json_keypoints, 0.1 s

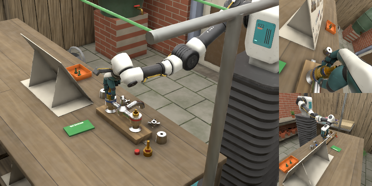R 572 -420 119, 0 0 -100, -36 -93 0, 33, tips 14 22 124, 24 70 125, 6 70 125, -10 42 56, -22 42 51. Base. Camera 1464 645 949, -61 -60 -51, -71 70 2
{"arm": {"points": [571.4, -419.9, 239.2, 581.3, -394.9, 119.2, 562.1, -444.6, 119.2], "thumb": [13.6, 22.0, 124.5], "index": [24.2, 70.4, 125.3], "middle": [5.8, 70.3, 124.9], "ring": [-10.5, 42.4, 56.0], "little": [-22.0, 41.6, 50.8]}, "base": [0.0, 0.0, 0.000]}

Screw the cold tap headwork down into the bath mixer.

{"arm": {"points": [571.8, -420.4, 239.0, 574.4, -389.8, 119.2, 567.6, -449.5, 118.8], "thumb": [14.6, 19.1, 124.4], "index": [24.0, 74.4, 125.2], "middle": [5.8, 74.2, 124.8], "ring": [-10.6, 42.4, 56.0], "little": [-21.5, 41.3, 51.3]}, "base": [0.1, 0.1, 0.000]}
